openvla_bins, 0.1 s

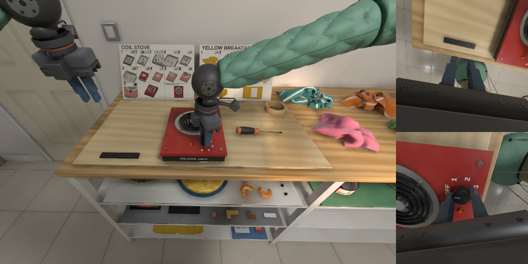R 25 26 547, -1 75 66, 31 63 -71, 30. L -293 -96 431, 0 65 76, 100 1 -2, 20. Base. Camera 476, 0 -75 -66

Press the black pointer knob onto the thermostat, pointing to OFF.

128 129 129 128 128 128 0 128 128 128 128 128 128 47 128 128 128
